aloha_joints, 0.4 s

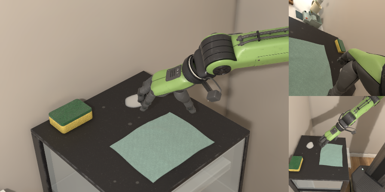R joints -16 32 101 -51 18, 400 -397 73, -1 -34 -94, 99 -10 3, 96, tips 15 -12 123, 21 106 124, 4 106 125, -13 107 122. Torso joints 938. Camera 404 523 768, 5 -81 -58, -100 -4 -2
[-0.282, 0.552, 1.770, -0.889, 0.306, 1.00, 0.015, -0.012, 0.123, 0.021, 0.106, 0.124, 0.004, 0.106, 0.125, -0.013, 0.107, 0.122, 0.938]

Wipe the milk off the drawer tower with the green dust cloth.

[-0.242, 0.398, 1.648, -0.738, 0.061, 1.00, 0.015, -0.012, 0.123, 0.021, 0.106, 0.124, 0.004, 0.106, 0.125, -0.013, 0.107, 0.122, 0.938]
